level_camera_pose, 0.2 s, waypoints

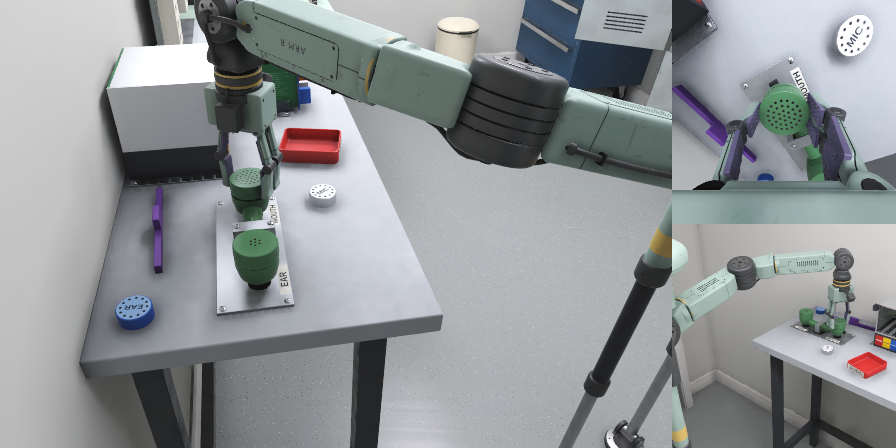R -130 439 702, 0 100 0, 95 0 -31, 57. Base. Camera 514, 0 60 80, 100 0 0
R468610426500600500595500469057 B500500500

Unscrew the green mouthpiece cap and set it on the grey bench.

R468610426500600500599500517048
